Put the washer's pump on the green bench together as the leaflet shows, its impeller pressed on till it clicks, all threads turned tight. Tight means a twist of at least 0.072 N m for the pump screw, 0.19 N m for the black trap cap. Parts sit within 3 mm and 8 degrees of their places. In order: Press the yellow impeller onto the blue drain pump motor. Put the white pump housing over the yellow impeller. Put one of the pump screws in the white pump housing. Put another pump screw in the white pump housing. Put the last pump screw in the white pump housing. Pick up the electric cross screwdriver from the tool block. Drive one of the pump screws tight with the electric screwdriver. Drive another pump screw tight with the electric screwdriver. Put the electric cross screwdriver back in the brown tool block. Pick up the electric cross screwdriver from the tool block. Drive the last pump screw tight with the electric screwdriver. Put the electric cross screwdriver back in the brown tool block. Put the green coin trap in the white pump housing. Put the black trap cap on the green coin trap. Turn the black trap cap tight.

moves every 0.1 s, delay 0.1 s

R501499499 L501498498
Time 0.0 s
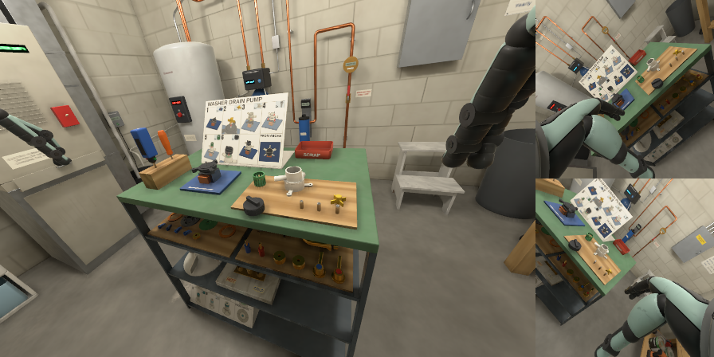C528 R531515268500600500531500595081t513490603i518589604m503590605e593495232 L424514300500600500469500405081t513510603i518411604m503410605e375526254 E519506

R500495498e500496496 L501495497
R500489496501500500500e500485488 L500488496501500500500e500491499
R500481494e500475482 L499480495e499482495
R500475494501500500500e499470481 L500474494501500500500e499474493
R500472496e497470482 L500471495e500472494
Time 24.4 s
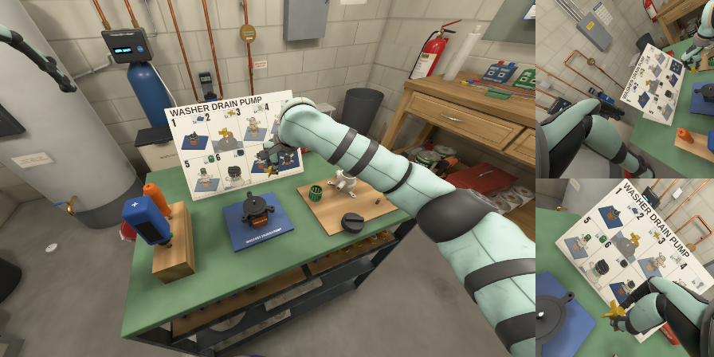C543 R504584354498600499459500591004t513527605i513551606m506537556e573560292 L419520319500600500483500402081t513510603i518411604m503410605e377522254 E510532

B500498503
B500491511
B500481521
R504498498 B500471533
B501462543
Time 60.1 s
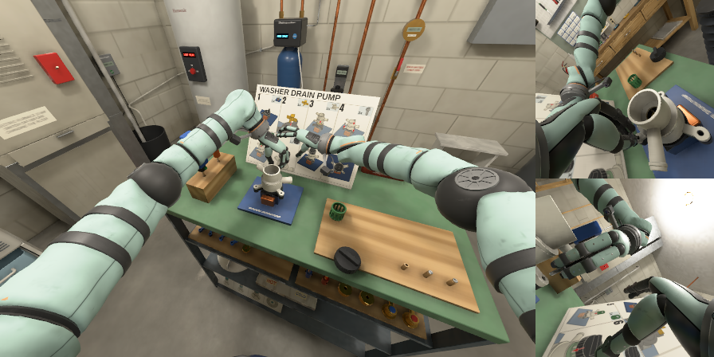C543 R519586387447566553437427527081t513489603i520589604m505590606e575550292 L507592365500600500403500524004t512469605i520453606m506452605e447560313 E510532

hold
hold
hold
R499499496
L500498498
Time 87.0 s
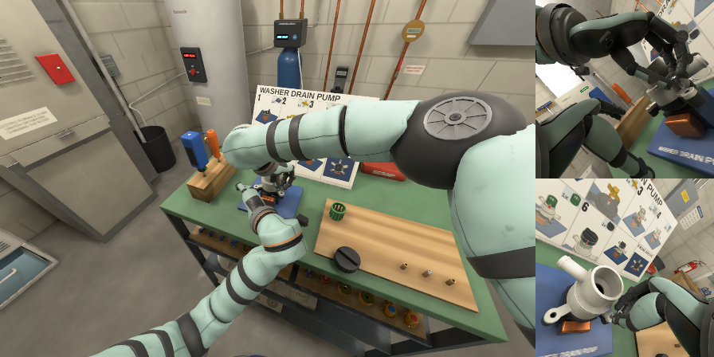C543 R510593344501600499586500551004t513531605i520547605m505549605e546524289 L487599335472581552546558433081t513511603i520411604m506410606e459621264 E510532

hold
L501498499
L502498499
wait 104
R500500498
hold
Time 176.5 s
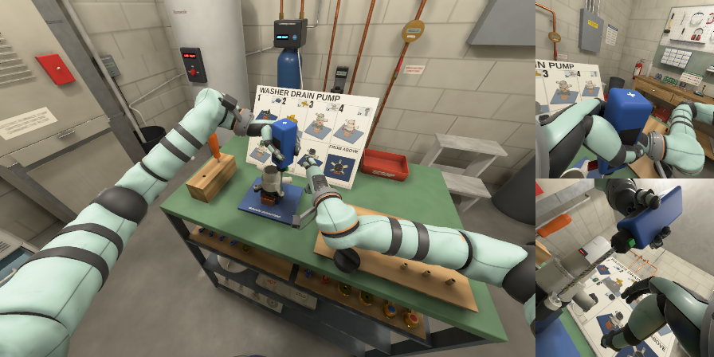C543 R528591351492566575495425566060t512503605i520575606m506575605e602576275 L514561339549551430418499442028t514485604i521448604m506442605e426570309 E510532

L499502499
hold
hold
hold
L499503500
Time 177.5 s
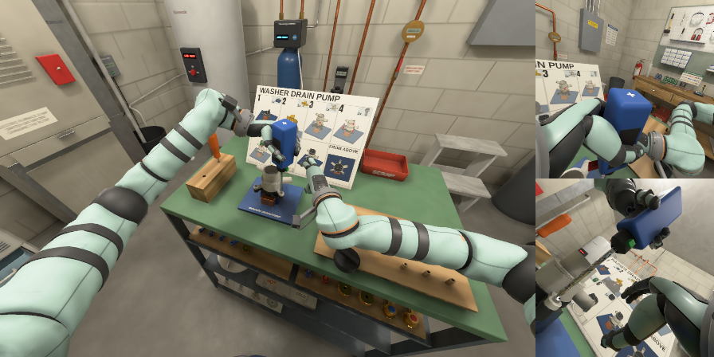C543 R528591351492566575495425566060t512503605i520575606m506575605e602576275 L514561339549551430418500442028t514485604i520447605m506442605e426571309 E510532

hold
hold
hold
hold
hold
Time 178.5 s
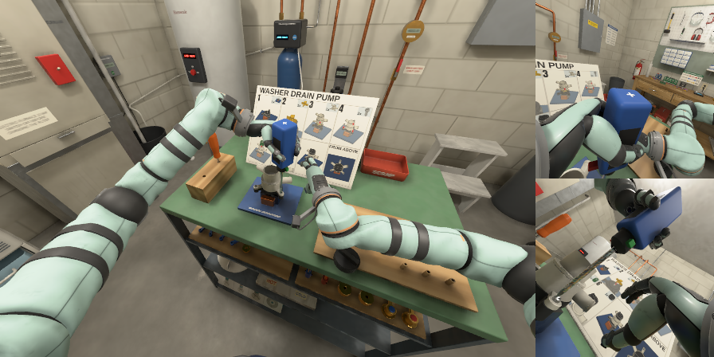C543 R528591351492566575495425566060t512503605i520575606m506575605e602576275 L514561339549551430418500442028t514485604i520447605m506442605e426571309 E510532

hold
hold
hold
L499504500
hold
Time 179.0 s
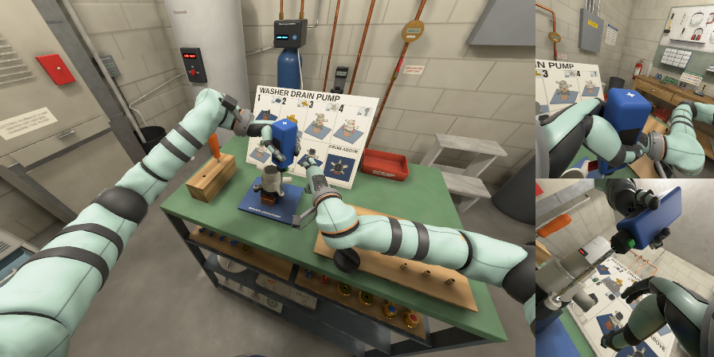C543 R528591351492566575495425566060t512503605i520575606m506575605e602576275 L514561339549551430418500442028t514485604i520447605m506442605e426571309 E510532

hold
R499499500
hold
hold
L499504499
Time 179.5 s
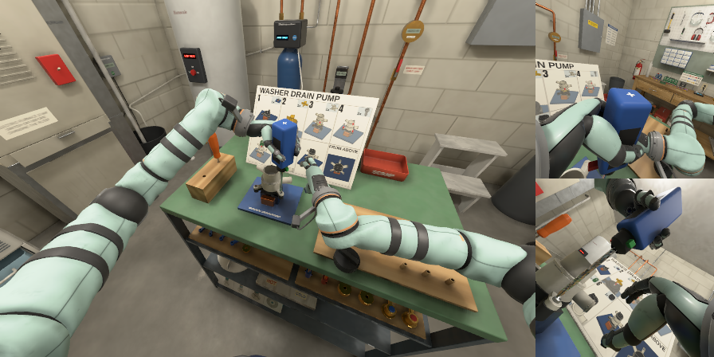C543 R528591351492566575495425566060t512503605i520575606m506575605e602576276 L514561339549551430418500442028t514485604i520447605m506442605e426571309 E510532

hold
Lt497475493
hold
hold
hold
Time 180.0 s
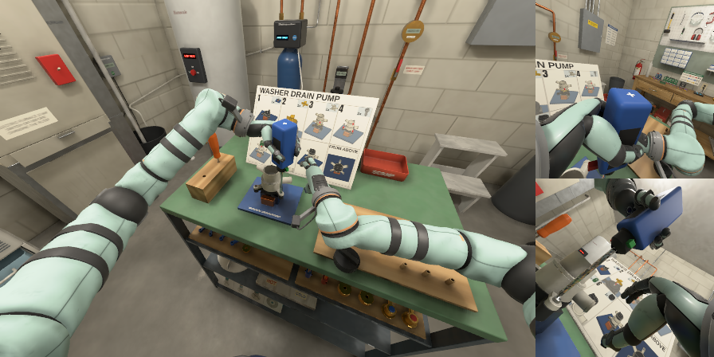C543 R528591351492566575495425566060t512503605i520575606m506575605e602576276 L514561339549551430418500442028t514485604i520447605m506442605e426571309 E510532

hold
hold
hold
hold
hold
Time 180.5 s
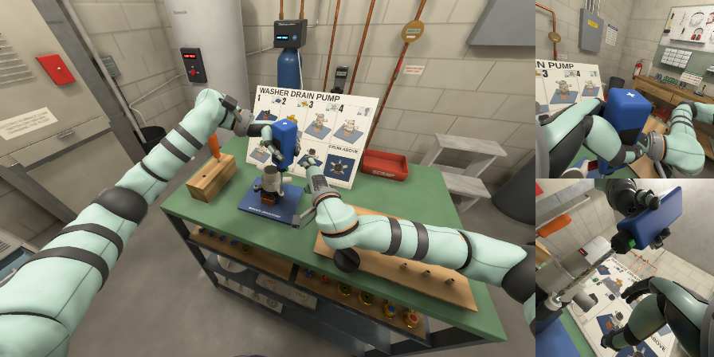C543 R528591351492566575495425566060t512503605i520575606m506575605e602576276 L514561339549551430418500442028t514485604i520447605m506442605e426571309 E510532

hold
hold
hold
hold
hold
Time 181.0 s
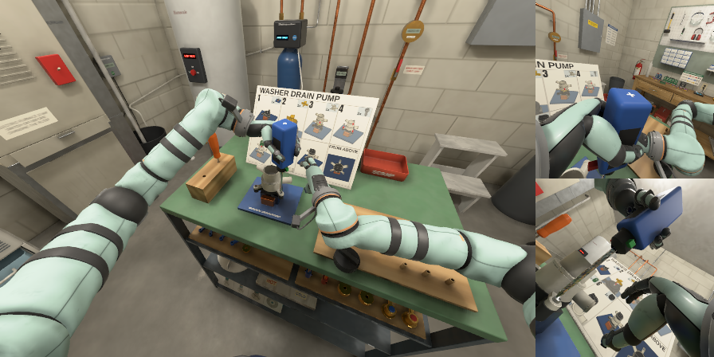C543 R528591351492566575495425566060t512503605i520575606m506575605e602576276 L514561339549551430418500442028t514485604i520447605m506442605e426571309 E510532

hold
hold
hold
hold
hold
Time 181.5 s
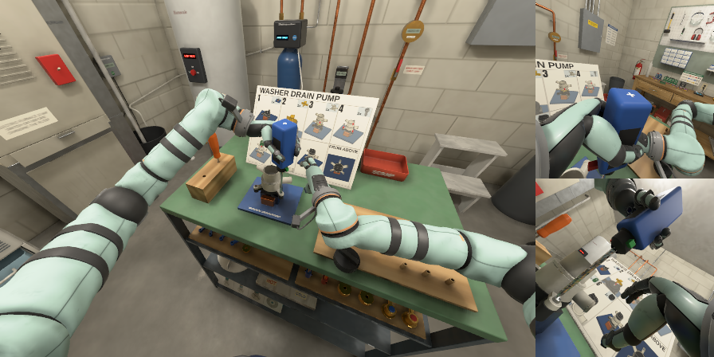C543 R528591351492566575495425566060t512503605i520575606m506575605e602576276 L514561339549551430418500442028t514485604i520447605m506442605e426571309 E510532

hold
Lt496475493i499511496
hold
hold
Li499510497
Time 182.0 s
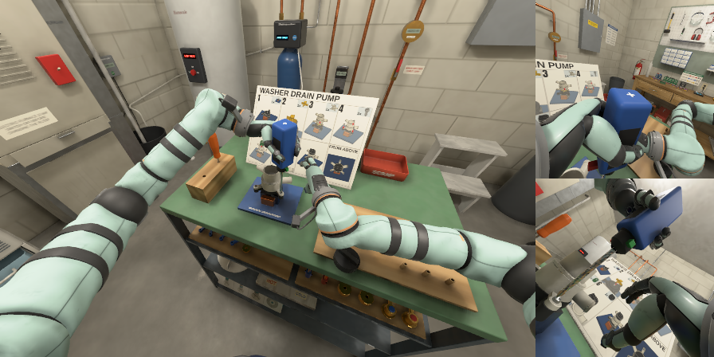C543 R528591351492566575495425566060t512503605i520575606m506575605e602576276 L514561339549551430418499442028t514485604i520447604m506442605e426571309 E510532

hold
hold
hold
hold
Li498509498
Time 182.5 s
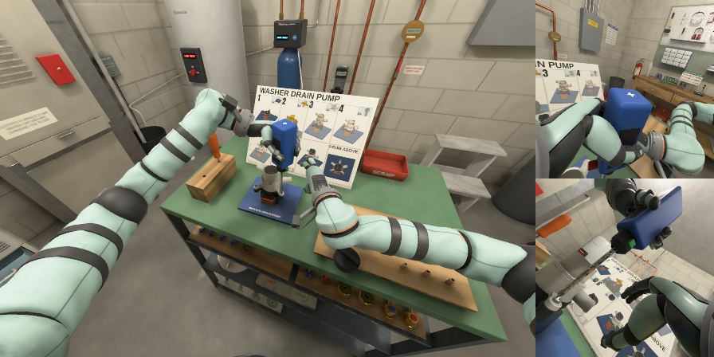C543 R528591351492566575495425566060t512503605i520575606m506575605e602576276 L514561339549551430418499442028t514485604i521448604m506442605e426571309 E510532

L500504500
hold
hold
hold
hold
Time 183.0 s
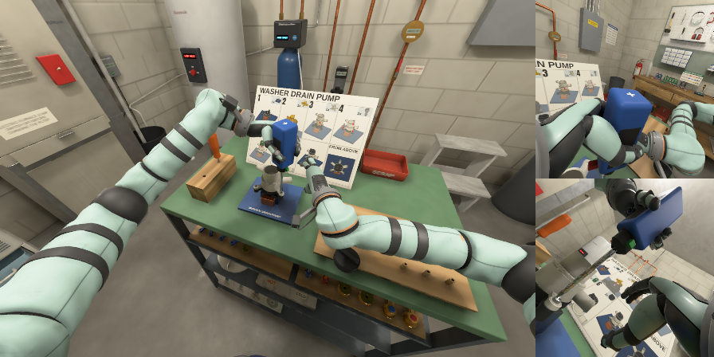C543 R528591351492566575495425566060t512503605i520575606m506575605e602576276 L514561339549551430418499442028t514485604i521447605m506442605e426571309 E510532

hold
hold
hold
hold
L499505500
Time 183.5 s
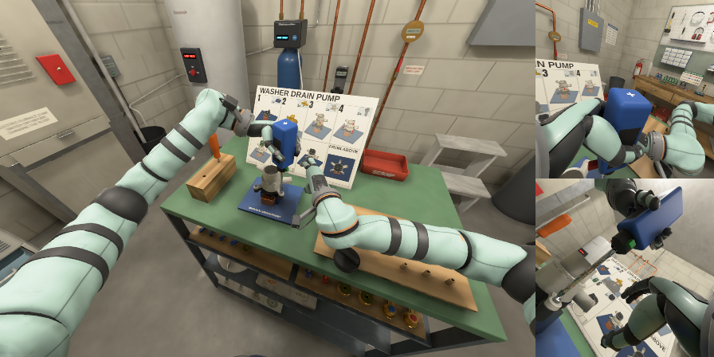C543 R528591351492566575495425566060t512503605i520575606m506575605e602576276 L514561339549551430418499442028t514485604i521447605m506442605e426571309 E510532

hold
hold
hold
hold
hold
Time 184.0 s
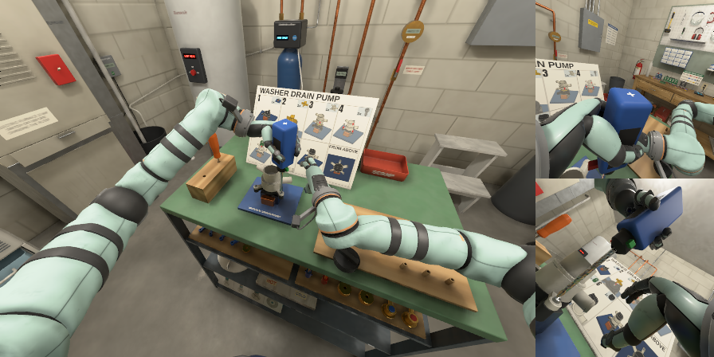C543 R528591351492566575495425566060t512503605i520575606m506575605e602576276 L514561339549551430418499442028t514485604i521447605m506442605e426571309 E510532

hold
hold
hold
hold
hold
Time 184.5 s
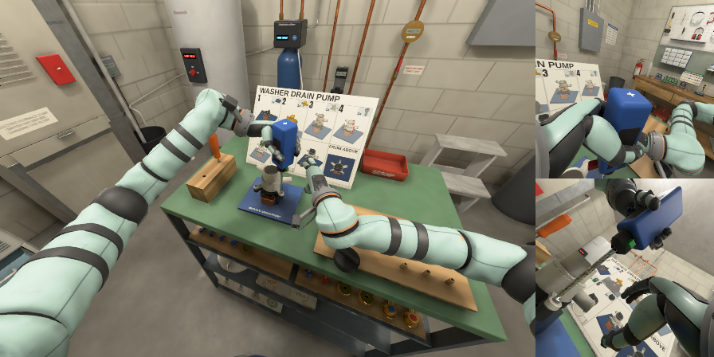C543 R528591351492566575495425566060t512503605i520575606m506575605e602576276 L514561339549551430418499442028t514485604i521447605m506442605e426571309 E510532

hold
hold
hold
hold
hold
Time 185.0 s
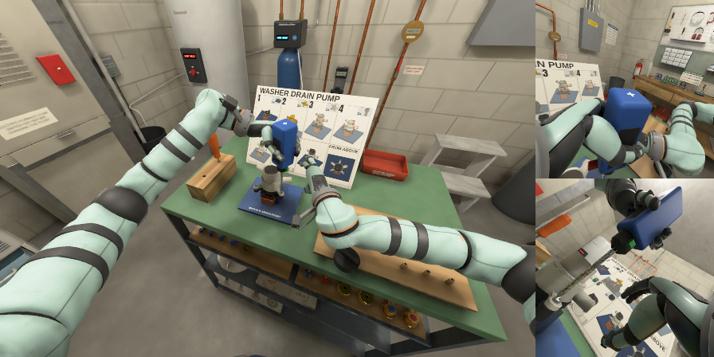C543 R528591351492566575495425566060t512503605i520575606m506575605e602576276 L514561339549551430418499442028t514485604i521447605m506442605e426571309 E510532

hold
hold
hold
L499504500
hold
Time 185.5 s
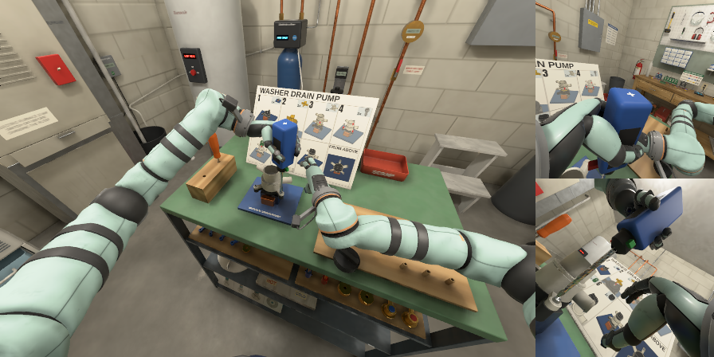C543 R528591351492566575495425566060t512503605i520575606m506575605e602576276 L514561339549551430418499442028t514485604i521447605m506442605e426571309 E510532

hold
hold
hold
hold
hold
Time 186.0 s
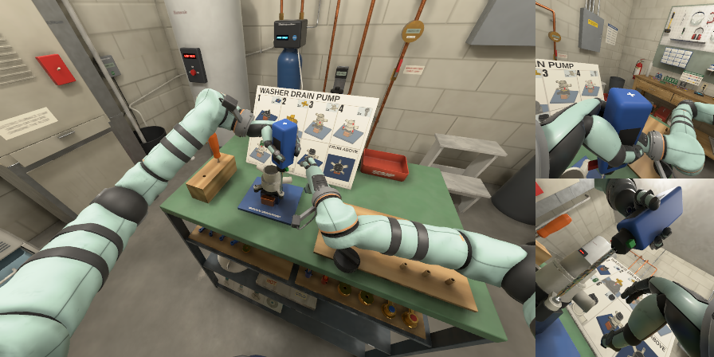C543 R528591351492566575495425566060t512503605i520575606m506575605e602576276 L514561339549551430418499442028t514485604i521447605m506442605e426571309 E510532

hold
hold
hold
hold
Lt497475493i497511497
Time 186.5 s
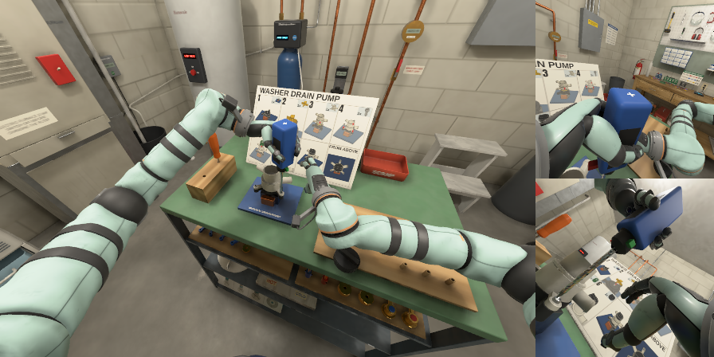C543 R528591351492566575495425566060t512503605i520575606m506575605e602576276 L514561339549551430418499442028t514485604i521447605m506442605e426571309 E510532

hold
hold
L500504500
hold
hold
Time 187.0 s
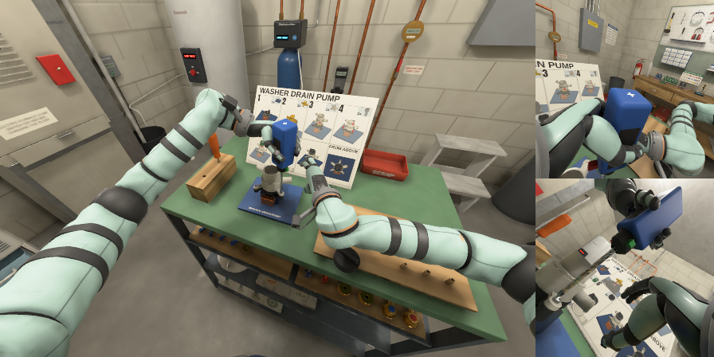C543 R528591351492566575495425566060t512503605i520575606m506575605e602576276 L514561339549551430418499442028t514485604i520447605m506442605e426571309 E510532

hold
hold
hold
hold
hold
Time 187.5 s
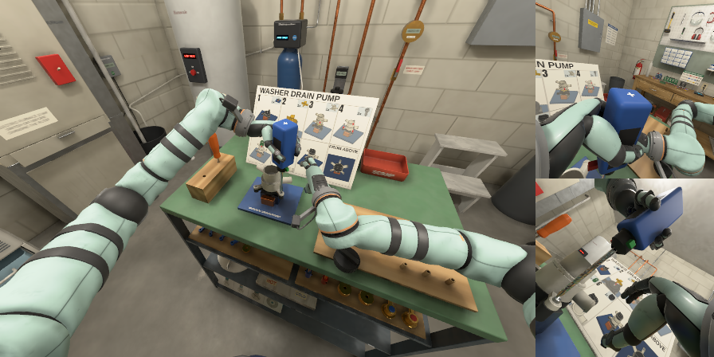C543 R528591351492566575495425566060t512503605i520575606m506575605e602576276 L514561339549551430418499442028t514485604i520447605m506442605e426571309 E510532

hold
hold
hold
hold
hold
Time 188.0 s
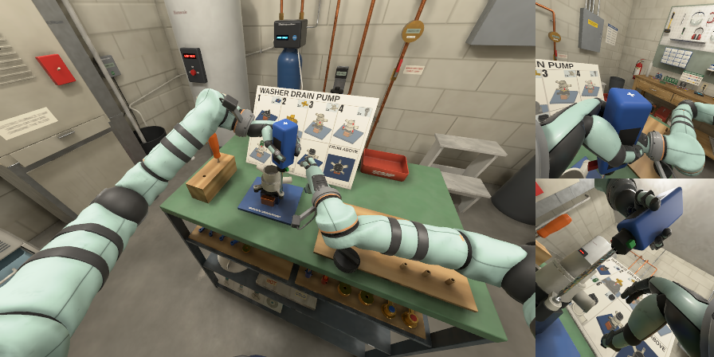C543 R528591351492566575495425566060t512503605i520575606m506575605e602576276 L514561339549551430418499442028t514485604i520447605m506442605e426571309 E510532

hold
L499503499
hold
L499503500
hold
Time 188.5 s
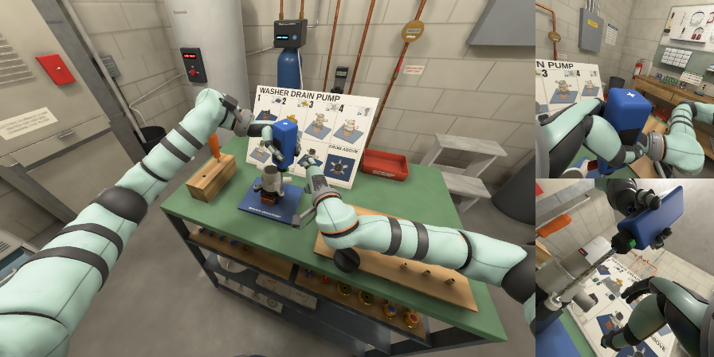C543 R528591351492566575495425566060t512503605i520575606m506575605e602576276 L514561338549551430418499442028t513485604i520447605m506442605e426571309 E510532

hold
hold
hold
hold
hold
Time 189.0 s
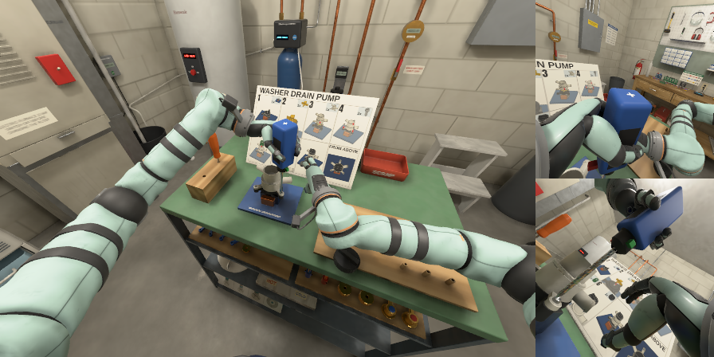C543 R528591351492566575495425566060t512503605i520575606m506575605e602576276 L514561339549551430418499442028t513485604i520447605m506442605e426571309 E510532

hold
hold
hold
hold
hold
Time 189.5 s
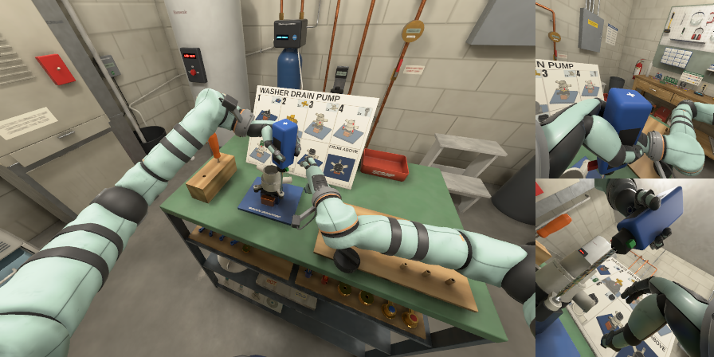C543 R528591351492566575495425566060t512503605i520575606m506575605e602576276 L514561339549551430418499442028t513485604i520447605m506442605e426571309 E510532

hold
hold
hold
hold
hold
